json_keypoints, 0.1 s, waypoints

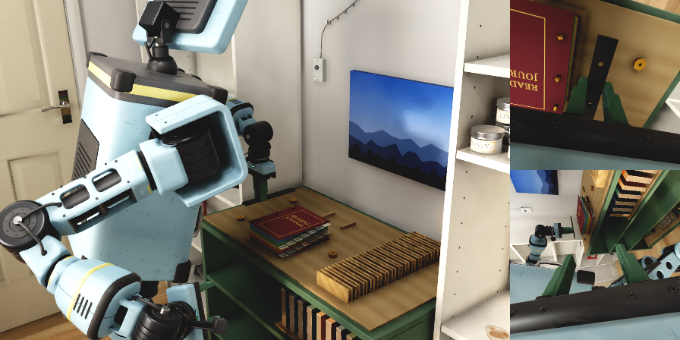R 25 -339 177, 69 65 -32, -3 -42 -91, 60. L 409 237 120, 0 0 -100, -16 99 0, 23. Base. Camera -281 -1275 817, 38 86 -34, 91 -42 -4
{"right": {"points": [-58.4, -416.5, 215.0, 26.0, -322.3, 213.0, 23.7, -355.6, 140.5]}, "left": {"points": [408.6, 236.9, 240.4, 405.5, 258.2, 120.4, 412.4, 216.1, 120.4]}, "base": [0.0, 0.0, 0.000]}

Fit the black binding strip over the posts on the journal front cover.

{"right": {"points": [-59.1, -415.9, 214.7, 26.1, -322.4, 213.1, 23.3, -355.3, 140.4]}, "left": {"points": [401.7, 185.3, 230.4, 400.5, 195.8, 110.4, 403.3, 176.0, 110.3]}, "base": [0.3, 0.4, 0.000]}
